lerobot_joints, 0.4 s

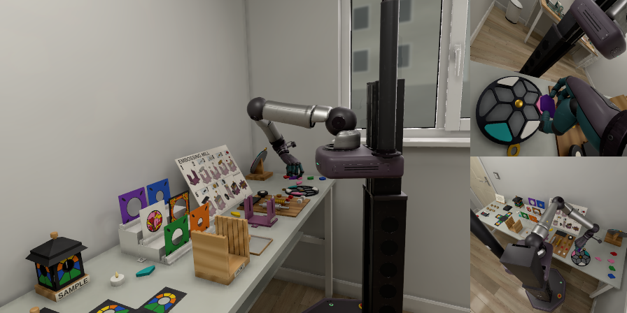R joints 18 79 -60 90 -134 -89 -46, 237 -314 83, -3 9 -100, -68 73 8, 20, tips 17 22 107, 17 69 108, 6 45 63, -10 43 56, -22 42 51. Torso joints 774. Base. Camera 258 1208 485, 18 -97 -18, -98 -17 -6
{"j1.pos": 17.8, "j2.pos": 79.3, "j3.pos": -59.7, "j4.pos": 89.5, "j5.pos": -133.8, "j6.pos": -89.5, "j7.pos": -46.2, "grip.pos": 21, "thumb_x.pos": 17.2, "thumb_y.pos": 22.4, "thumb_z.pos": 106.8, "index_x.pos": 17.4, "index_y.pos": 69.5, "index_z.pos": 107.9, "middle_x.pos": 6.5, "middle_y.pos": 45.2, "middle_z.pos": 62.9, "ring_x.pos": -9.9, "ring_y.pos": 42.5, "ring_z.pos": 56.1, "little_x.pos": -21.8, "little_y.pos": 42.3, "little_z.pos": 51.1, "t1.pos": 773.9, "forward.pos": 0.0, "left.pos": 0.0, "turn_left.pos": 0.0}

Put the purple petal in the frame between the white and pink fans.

{"j1.pos": 12.0, "j2.pos": 84.3, "j3.pos": -57.5, "j4.pos": 90.3, "j5.pos": -137.1, "j6.pos": -77.5, "j7.pos": -56.4, "grip.pos": 5, "thumb_x.pos": 17.2, "thumb_y.pos": 27.3, "thumb_z.pos": 105.4, "index_x.pos": 18.4, "index_y.pos": 62.7, "index_z.pos": 105.5, "middle_x.pos": 6.5, "middle_y.pos": 44.4, "middle_z.pos": 62.5, "ring_x.pos": -10.1, "ring_y.pos": 42.4, "ring_z.pos": 56.2, "little_x.pos": -21.3, "little_y.pos": 41.9, "little_z.pos": 51.4, "t1.pos": 773.9, "forward.pos": 0.0, "left.pos": -0.2, "turn_left.pos": 0.0}
